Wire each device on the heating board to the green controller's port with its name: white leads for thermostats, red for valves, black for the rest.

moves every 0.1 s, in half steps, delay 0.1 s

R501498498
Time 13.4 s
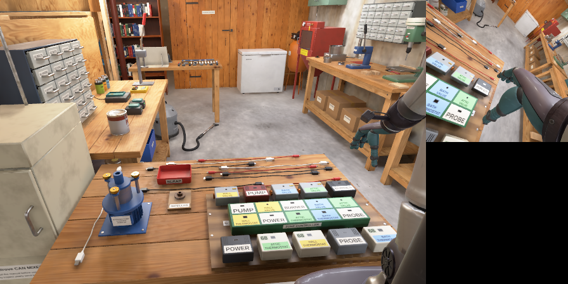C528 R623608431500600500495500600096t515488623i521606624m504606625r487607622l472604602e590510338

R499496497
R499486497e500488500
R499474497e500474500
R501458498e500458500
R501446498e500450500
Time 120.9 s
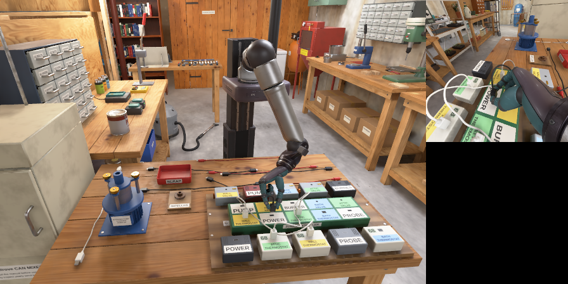C528 R548647414501576435400494492005t515533624i515561626m507545563r490543556l478541551e539534474

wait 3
R499502502
R499506502501502503500
R500510500
R502512501
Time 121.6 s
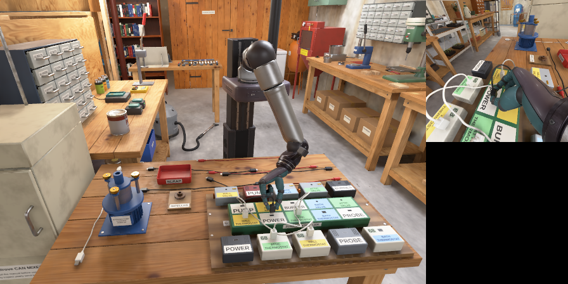C528 R548648414500577436400494493005t515533624i515561626m507545563r490543556l478541551e540535474

R501516503500500500500
R499516502
R499512502
Rt502515496
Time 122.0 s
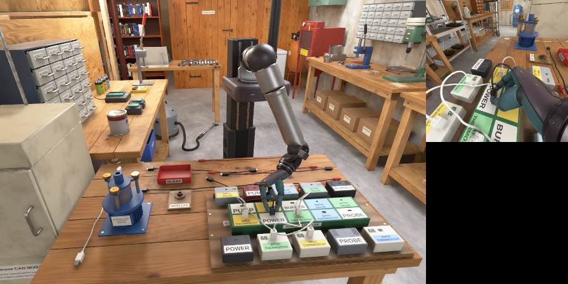C528 R548650414499577436400493493005t515533624i515561626m507545563r490543556l478541551e540537474

hold
hold
hold
hold
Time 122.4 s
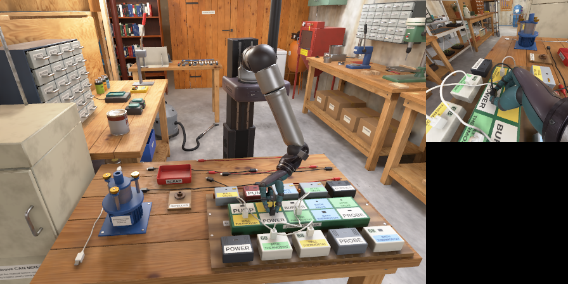C528 R548651414499577436400493493004t516533625i515561626m507545563r490543556l478541551e541538474

hold
Rt502524491i505476490m500500501
Rt503535483i507465482
R500508504t504536482i508464481
R500510504t504536482i508464480
R500514504i508463480
R501516503t503535482m500500499
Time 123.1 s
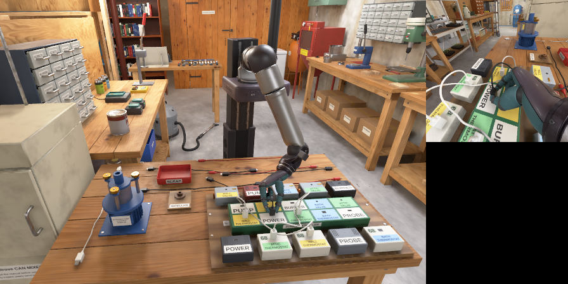C528 R548651414499576436400493493003t517535624i515561626m507545563r490543556l478541551e541538474

hold
R501512503
hold
hold
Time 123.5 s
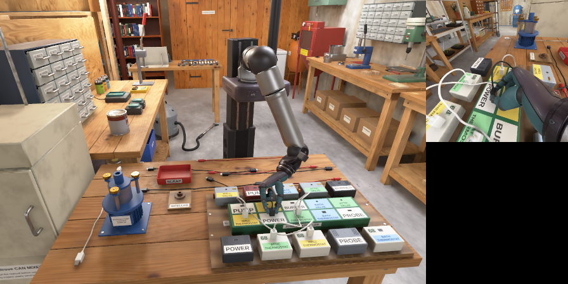C528 R548652414499576435400493493003t517535624i515561626m507545562r490543556l478541551e541539473

hold
hold
Rt501535483
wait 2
R503510503500500504500
R505514504501502509500
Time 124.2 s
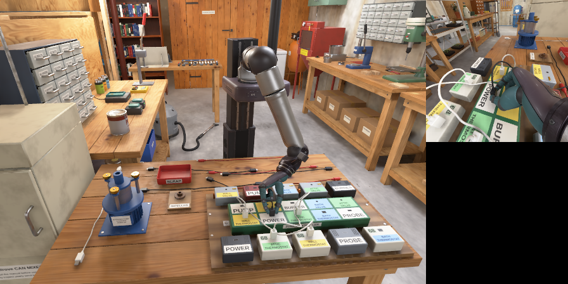C528 R548652414499576435400493493003t517535624i515561626m507545562r490543556l478541551e541540473

R507520503501510509500
R507522505500518504500
R507522503502522501500t503535482i508463480
R505524504503516499500
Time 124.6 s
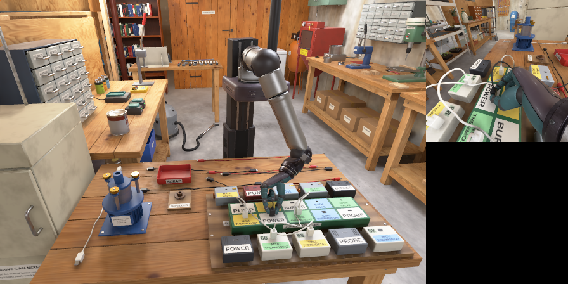C528 R548653414492575435401488498002t517535624i516561626m507545562r490543556l478541551e544542473

R501524503503498497500
R497524503503476497500
R495522502503462497500
R493520501503460499500
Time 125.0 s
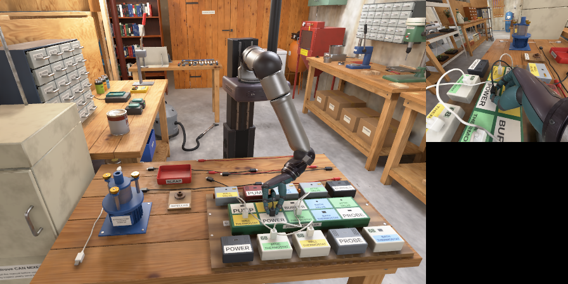C528 R549653414492575435401488499001t519538623i515563626m507545562r490543556l478541551e545543473

R497510501503480499500
R500498500503504499500
R503492499503516497500
R502490501503516499500
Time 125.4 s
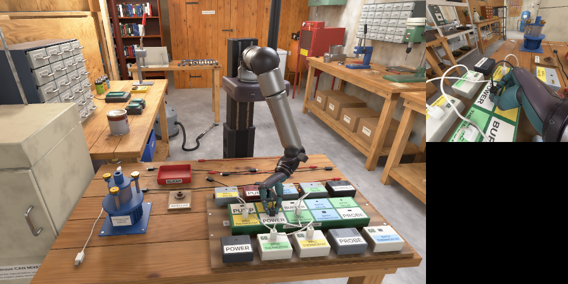C528 R549653415501575434402488484001t521537623i515563626m507545562r490543556l478541551e543540473

R500490500501510498500
hold
R499492502
hold
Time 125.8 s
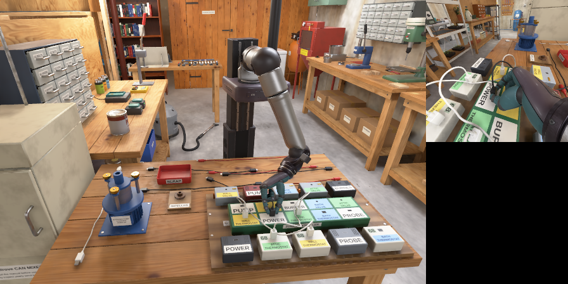C528 R549653414497577436401489492002t519537623i515563626m507545562r490543556l478541551e544540473

hold
R499498502t503533483
hold
hold
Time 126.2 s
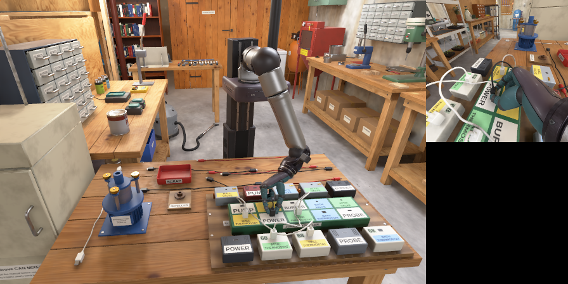C528 R549653414497576436401490493002t518537623i515563626m507545562r490543556l478541551e544540473

hold
Rt502521491i505475490
R499494502t500504499i500496499
Rt499498500i498502500
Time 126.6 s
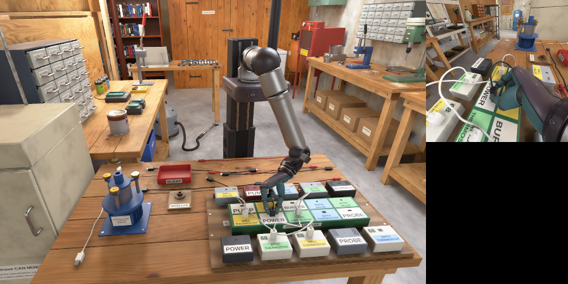C528 R549653415496576436401489493002t520536623i523563627m507545562r490543556l478541551e544540473

Rt499497500i493504500
Rt500493500i498506499m500499502r500499501l500499501
Rt499492500i498504498m500499506r500497503l501498503
Rt498494500i499501499m500498507r500498506l501498505
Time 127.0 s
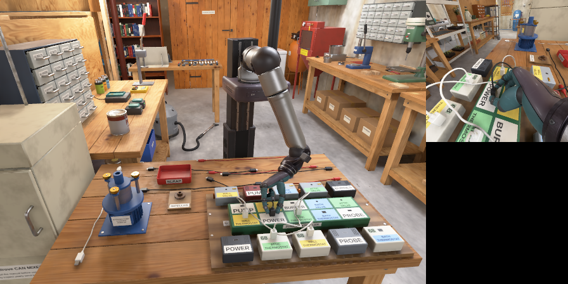C528 R549652414496576435401489493010t518531624i516568626m507544563r490542557l478541551e544540473

Rm499499507
Ri500498500m499500506r500500503
R499498502t499500501m500500502r500500502l500500502
R500492506m500500502r500500502
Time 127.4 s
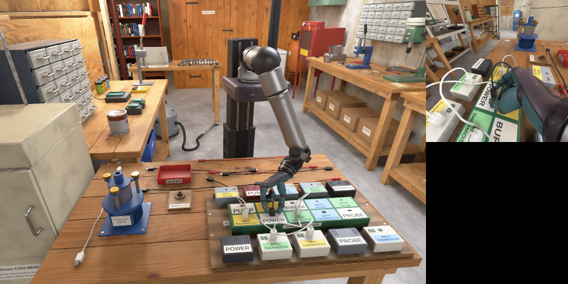C528 R549652414496576435401489493014t516527624i515568625m506543572r490540562l479539556e544540473

R500478517i500499500m500501502l500500502
R496460533504500501500r500500502l500500502
R489440549510496506500r500500502
R475434563523490511500
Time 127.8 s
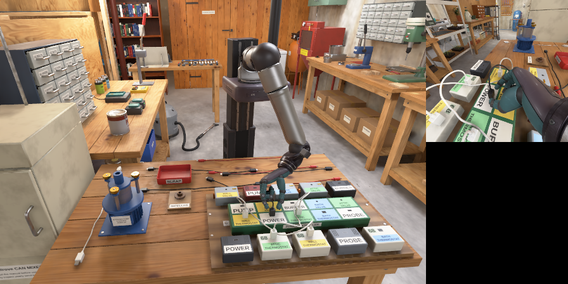C528 R549648418496577436401489493014t516527625i515568625m506544574r490540564l479539558e543537474

R456444573538484519500l500500501
R438460581548478526500
R428478583553476528500
R422486583555474529500
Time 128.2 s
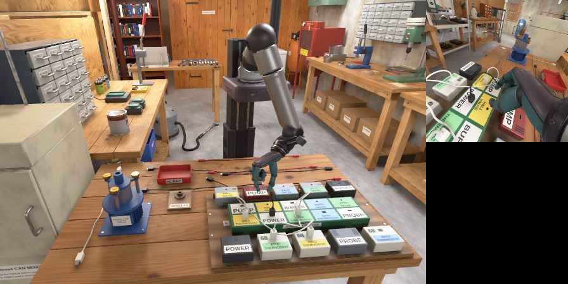C528 R541640431492588454404481479014t516527625i515567625m506544574r490540565l478539560e539522478

R422494583557476529500
R422496583556476531500e475466518
R424498584556476531500e479472515
R422498583557474529500
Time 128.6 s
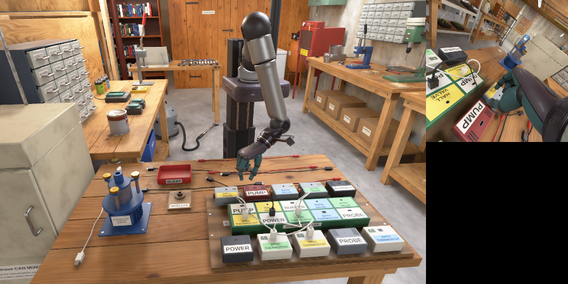C528 R527639446481597483413475458014t516527625i515567625m506544574r490540566l478539560e535514481

R422500583557474529500
R424502584557474529500
R425504584556476531500
R425510584556476531500
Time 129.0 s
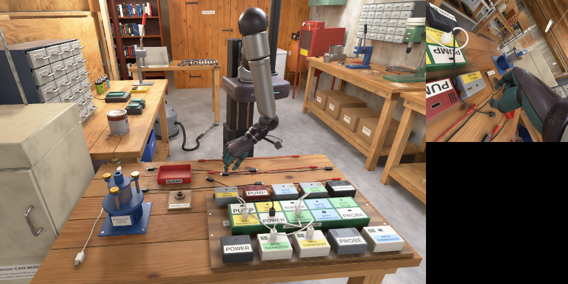C528 R514639461464593511425479437014t516527625i515567625m506544574r490540566l478539560e533511483

R425520584556476531500
R429532580555476529500
R440546569550476526500
R456556551543480522500e506578470
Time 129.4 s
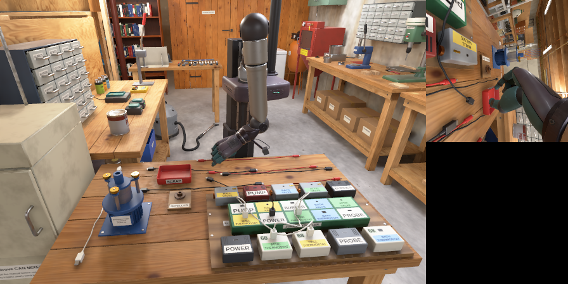C528 R500642476446577534438490422014t515527625i515567625m506544574r490540566l478539560e534514481

R471564534532486517500
R484562519520492510500
R492552510509496506500
R498536506
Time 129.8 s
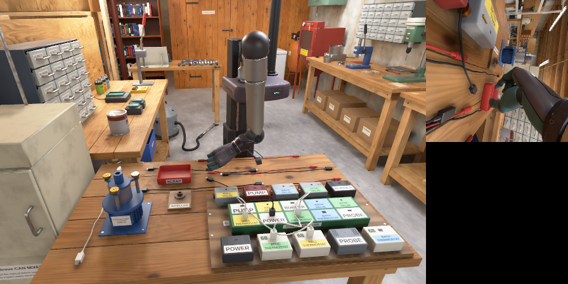C528 R495652482436565542445500417014t516527625i515567625m506544574r490540566l478539560e535528476

R499520502
hold
hold
hold
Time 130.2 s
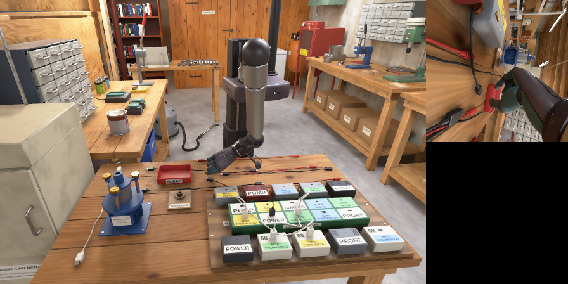C528 R495656482436564542445500416014t516527625i515567625m506544574r490540566l478539560e536533475

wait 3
R499518502499500497500
R499538502498500495500
R497552501
R497552501
R499540502498500499500
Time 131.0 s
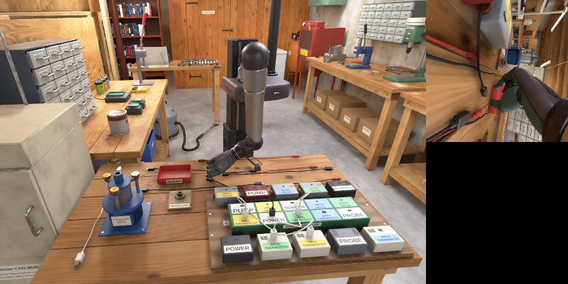C528 R495661482437566541445500416014t516527625i515567625m506544574r490540566l478539560e535537474

R501526503
R501512503
hold
hold
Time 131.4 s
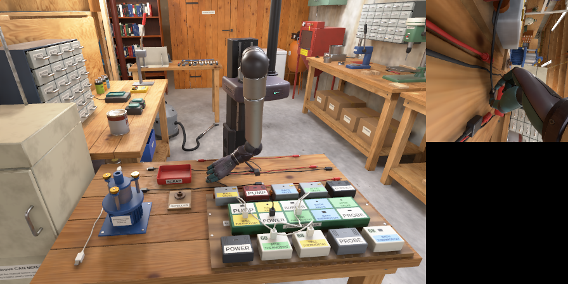C528 R495667482437566541445500416014t516527625i515567625m506544574r490540566l478539560e535543474

R499500502
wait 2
Rt500506500i500496500
hold
Ri500496500
Rt499505500i500495500
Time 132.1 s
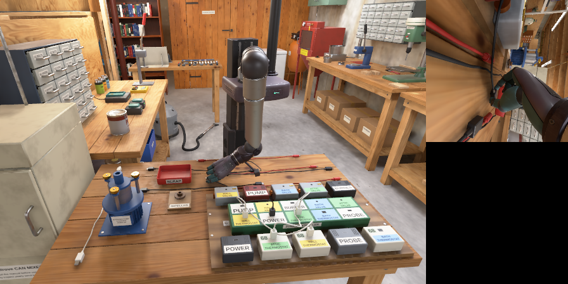C528 R495667482437566541445500416008t516531625i515565625m506544574r490540566l478539560e535543474

Rt499505500i500495500
Rt500503499i500498499
Rt501508497i501493497m500500498r500500499l501500499
Rt502513495i502488496m500500497r500500497l501500497
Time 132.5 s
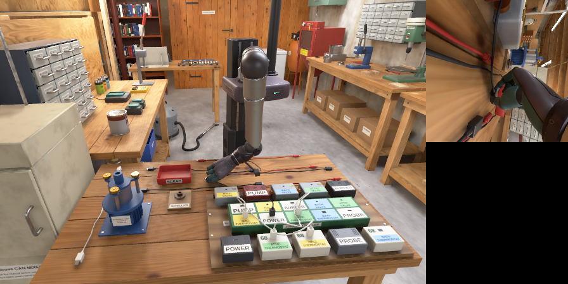C528 R495667482437566541445500416005t515533625i515563626m506544574r490540566l478539560e535543474

Rt502514495i502487496
Rt502514495i502487496m500500497r500500497
Ri502486496m500500497r500500497l501500497
R499496502t501513496m500500497
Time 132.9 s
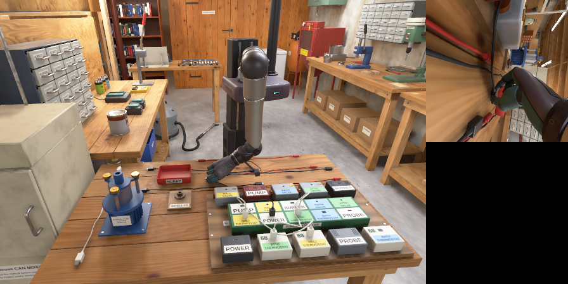C528 R495667482437566541445500416003t515535624i515562625m506544571r491540563l479539557e535543474

R500486500m500500497r500500497
R500470500498500499500m500500497r499500497l500500498
R502448490491504494500e486440509
R505424476479510487500m500500497r500501498l500501498e477410519
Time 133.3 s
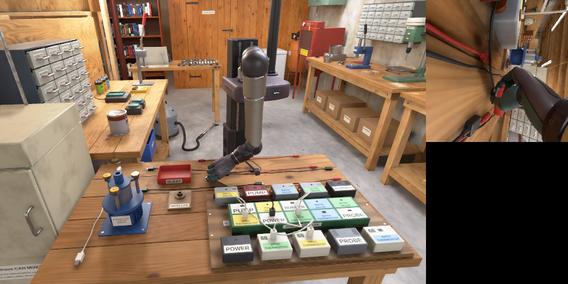C528 R495665482437566541445500416004t515534624i515562625m507544567r491540559l479539554e535541474

R508406454464516481500e464384531
R511396435456522476500
R514400415451524472500m500501498r499501499l500501499
R519414400447526470500
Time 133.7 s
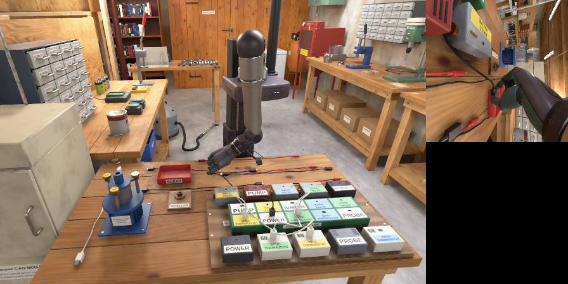C528 R497651475447578533438491422004t515534624i515562625m507544564r491541557l479540552e530524478

R521436388447526470500
R523460378447526470500r500502499l500501499
R524478374447526470500
R525490372447526470500e474512500
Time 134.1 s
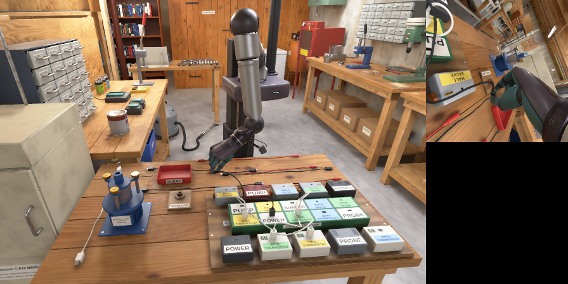C528 R501640455466593513425481437004t515534624i515562625m507545563r490542556l478541551e526510485

R526494370445526470500
R525496372445526470500
R525498372445526470500
R527500373447526470500
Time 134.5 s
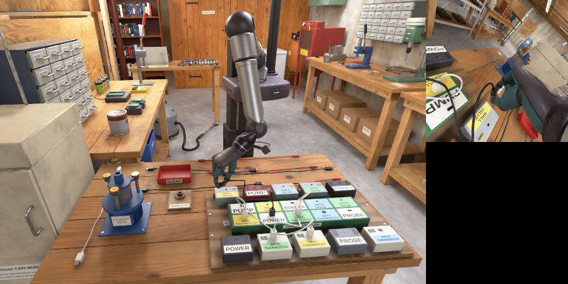C528 R506639432483598487413478456004t515534624i515562625m507545563r490543556l478542551e522514484

R529502374447526470500
R529502374447526470500
R529504378447524470500e498572478
R525506389452522474500
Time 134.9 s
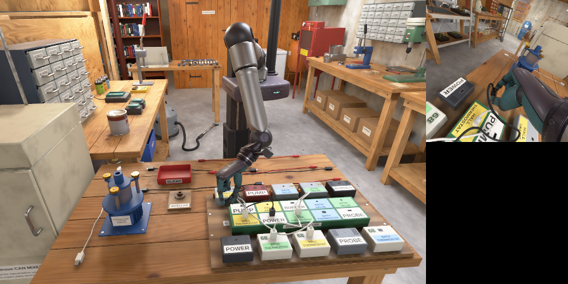C528 R511639408495591459404484477004t515534624i515562625m507545563r490543556l478542551e521523481

R520518411461518478500t501515495
R514532439474512485500
R510540465484506491500
R505538487
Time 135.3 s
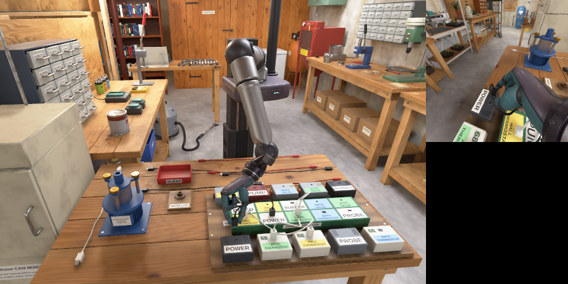C528 R515641390501579438401494491004t515534624i515562625m507545563r490543556l478542551e522535477

R501528496
hold
hold
hold
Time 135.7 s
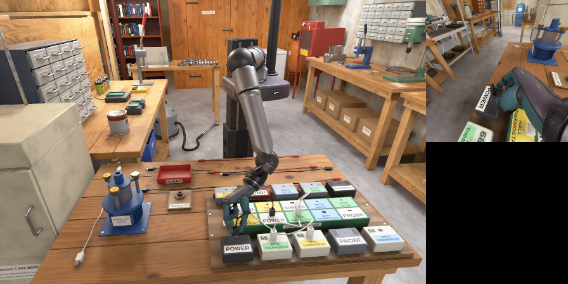C528 R515647388501577436400495492004t515534624i515562625m507545563r490543556l478542551e523541476

hold
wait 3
R502504501504508501500
R504508501506514500500
R506512500506512500500
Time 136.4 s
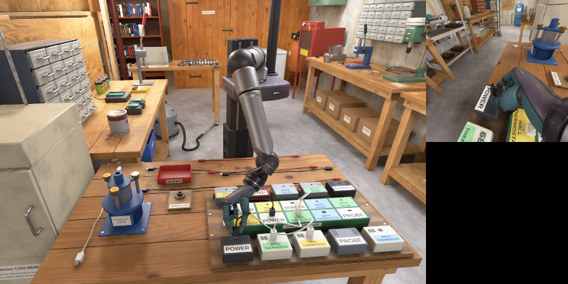C528 R515648388500577437400494494004t515534624i515562625m507545563r490543556l478542551e524542476

R504512501504506500500
R501514503
R499514502
R499510502
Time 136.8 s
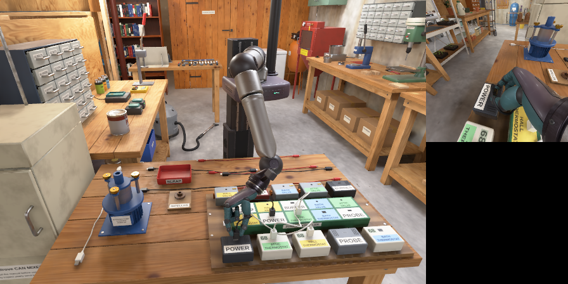C528 R516650388497579439400495498004t515534624i515562625m507545563r490543556l478542551e525545475

hold
hold
hold
hold
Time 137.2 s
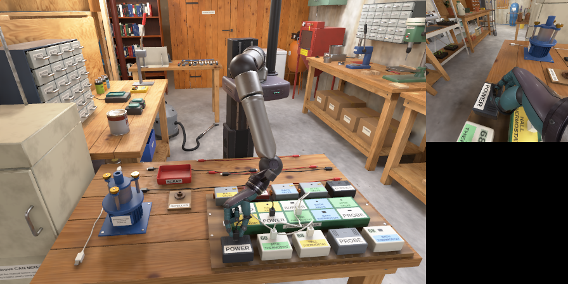C528 R515651388497579439400495498004t515534624i515562625m507545563r490543556l478542551e526546475

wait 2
Rt502523491i504477491m500499501r500500501l500500501
Rt504535483i507467483
R501508503t504536482i507465482
R501512503m500500499r500500499
R501514503m500501499l500500499
R501518503
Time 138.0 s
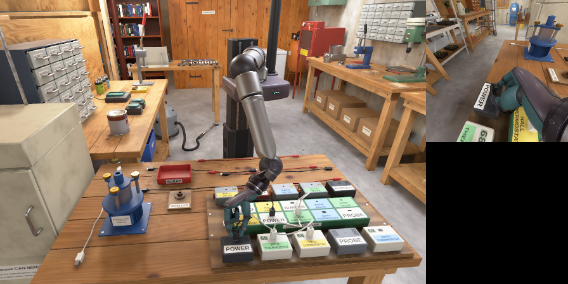C528 R516651388497579439400495498002t515535624i516561625m507544564r490543557l478542552e526546475

hold
hold
hold
hold
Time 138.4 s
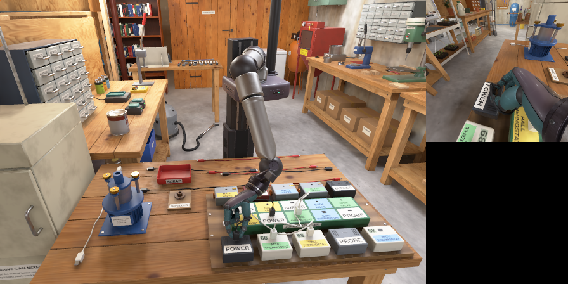C528 R516651388497579438400494498003t516536624i516562625m507545563r490543556l478542551e526547475

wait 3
R502516505501500503500
R504520506500502506500
R507522505500510506500
R507524505501520503500
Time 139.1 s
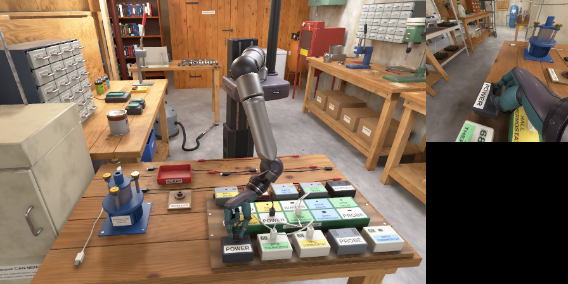C528 R516652388495578438400492499003t517536624i516562625m507545563r490543556l478542551e527547475

R506524502502522501500
R505526504503518499500
R501526503503498499500
R499526504503478499500
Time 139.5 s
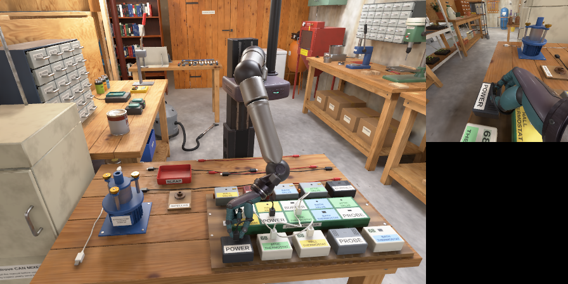C528 R516652388488578439401491509002t516536623i516562625m507545563r490543556l478542551e530551474

R497526503503462499500
R497524503503460499500
R499510504500480500500
R503502503501504498500
